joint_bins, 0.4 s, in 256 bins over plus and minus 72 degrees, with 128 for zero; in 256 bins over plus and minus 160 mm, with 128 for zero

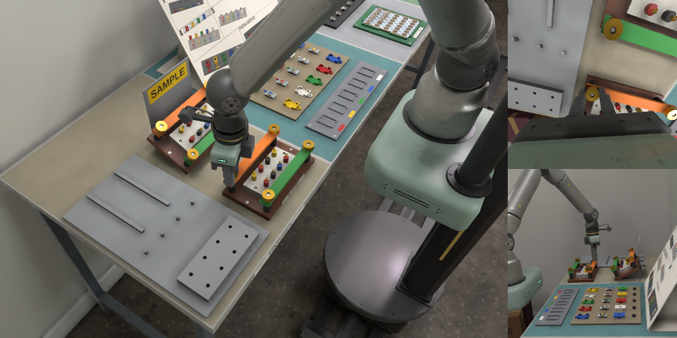R joints -60 34 -11 106 10 40 23, 354 392 68, 0 0 -100, 34 -94 0, 24. Torso joints 499. Base. Camera 18 841 755, 34 -54 -77, -84 -55 2

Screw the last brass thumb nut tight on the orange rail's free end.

116 130 112 128 143 130 176 0 128 128 128 128
